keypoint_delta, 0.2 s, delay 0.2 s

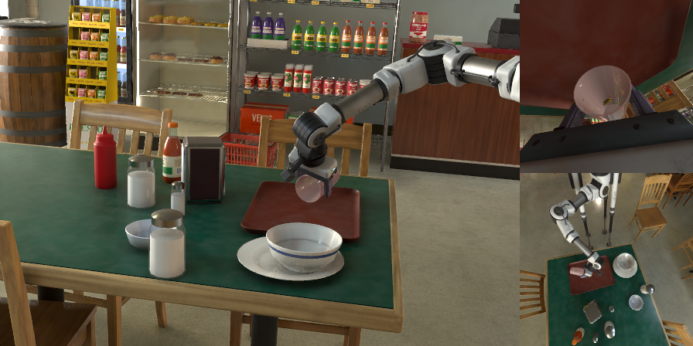R 164 509 1568, 15 79 59, -84 -22 50, 67. Camera 1258, 1 29 96, 100 -5 0

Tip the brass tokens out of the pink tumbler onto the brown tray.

R491505486506478527520483514
